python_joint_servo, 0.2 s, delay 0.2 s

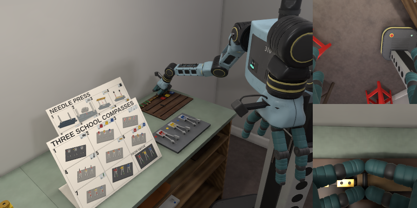R joints 0 35 28 61 24 -52 104, 393 -680 21, 32 -38 -87, -76 -65 0, 0, tips 19 -7 109, 19 8 109, -19 8 109, -19 -8 109. L joints 20 120 -6 105 -59 97 -80, 352 447 469, 0 0 -100, 0 -100 0, 112, tips 19 66 131, 19 -66 131, -19 -66 131, -19 66 131. Torso joints 793. Base. Camera 622 794 814, -12 -85 -51, -98 17 -5
right.servo_j([0.000, 0.611, 0.482, 1.073, 0.418, -0.904, 1.821])
right.gripper.move(0.000)
right.move_thumb(0.019, -0.007, 0.109)
right.move_index(0.019, 0.008, 0.109)
right.move_middle(-0.019, 0.008, 0.109)
right.move_ring(-0.019, -0.008, 0.109)
left.servo_j([0.348, 2.092, -0.106, 1.829, -1.021, 1.697, -1.398])
left.gripper.move(0.112)
left.move_thumb(0.019, 0.066, 0.131)
left.move_index(0.019, -0.066, 0.131)
left.move_middle(-0.019, -0.066, 0.131)
left.move_ring(-0.019, 0.066, 0.131)
torso.move(0.793)
base.move(0.000, 0.000, 0.000)

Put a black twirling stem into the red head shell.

right.servo_j([-0.006, 0.613, 0.486, 1.093, 0.418, -0.920, 1.827])
right.move_thumb(0.019, -0.005, 0.109)
right.move_index(0.019, 0.006, 0.108)
right.move_middle(-0.019, 0.006, 0.107)
right.move_ring(-0.019, -0.006, 0.107)
